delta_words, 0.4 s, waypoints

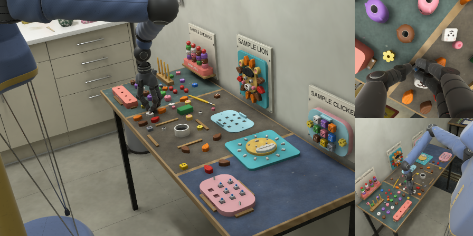R -231 910 1949, -1 100 0, 86 1 -52, 4, tips 0 -15 177, 15 13 178, -15 11 178. Base. Camera 1735, -5 45 89, 99 11 0

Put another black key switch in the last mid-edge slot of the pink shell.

R up 2 close 4t500510497i500493499m500497498 B500500500
